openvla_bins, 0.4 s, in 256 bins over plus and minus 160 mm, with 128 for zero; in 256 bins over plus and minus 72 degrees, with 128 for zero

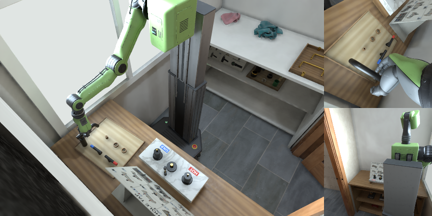R -456 118 1220, -53 36 77, 61 79 4, 46, tips 15 16 125, 24 77 125, 6 77 125, -10 40 66. Camera 1160, -3 -61 -79

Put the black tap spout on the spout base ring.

129 135 134 128 129 128 121 128 128 128 128 128 128 128 128 128 128 128 128
